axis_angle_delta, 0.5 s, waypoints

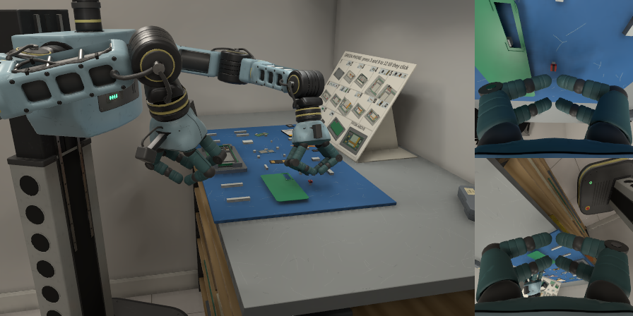R 418 -321 139, 7 33 -94, -98 19 0, 4, tips 19 -10 109, 19 10 109, -19 9 109, -19 -10 109. L 604 -13 33, 17 -30 -94, 88 48 0, 5, tips 19 11 109, 19 -11 109, -19 -10 109, -19 10 108. Base. Camera 651 -918 401, -23 91 -33, 97 24 -1

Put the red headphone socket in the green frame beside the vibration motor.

right position: 0.0 0.0 0.0; rotation: 0.97 -0.25 -0.03 0.3; gripper: 0.4; index: 0.0 0.1 0.0; middle: 0.0 0.0 0.0; ring: 0.0 0.1 0.0
left position: -0.1 -0.3 -1.5; rotation: 0.02 0.02 -1.00 3.0; gripper: 0.5; index: 0.0 0.0 0.0; middle: 0.0 0.0 0.0; ring: 0.0 -0.1 0.0
base: 0.0 0.0 0.0
